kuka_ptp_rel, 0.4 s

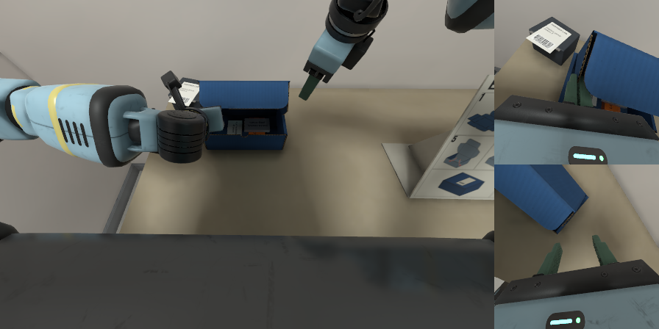R joints 151 35 -104 107 -85 79 13, 539 -138 228, 34 2 -94, 80 -54 28, 58. L joints 124 34 -103 127 -154 90 108, 555 119 127, 85 4 -52, 10 -99 8, 2. Torso joints 342. Base. Head 1 60. Camera 202 1 446, 51 1 -86, 1 -100 0

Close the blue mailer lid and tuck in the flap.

R: PTP_REL {A1 -3.89, A2 -9.80, A3 3.38, A4 -16.26, A5 9.29, A6 5.70, A7 -19.29}
L: PTP_REL {A1 0.01, A2 -0.02, A3 0.01, A4 0.02, A5 0.00, A6 0.05, A7 0.01}
L: GRIP(3.0)
